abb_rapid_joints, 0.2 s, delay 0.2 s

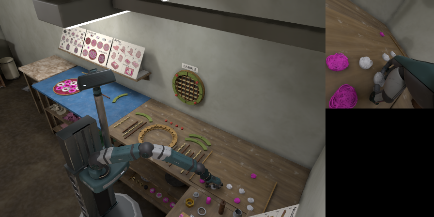R joints -35 63 56 24 0, 676 445 5, 0 0 -100, 82 57 0, 21, tips 16 21 106, 17 72 107, 6 44 71. Torso joints 514. Base. Camera 1039 -524 1393, -51 62 -59, 78 63 -1
MoveAbsJ [-34.7,63.3,56.3,23.5,-0.1], vmax, fine, tool0;
g_MoveTo 21.2;
Set_thumb [16.5,21.5,106.0];
Set_index [16.9,71.8,106.9];
Set_middle [6.4,43.5,71.4];
Set_torso [514.1];
Set_base [0.0,0.0,0.0];

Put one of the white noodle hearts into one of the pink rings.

MoveAbsJ [-35.5,57.9,60.9,24.3,-0.1], vmax, fine, tool0;
g_MoveTo 5.3;
Set_thumb [17.5,26.9,105.1];
Set_index [17.9,66.1,105.9];
Set_middle [6.4,43.6,66.6];
Set_base [0.1,0.0,0.0];
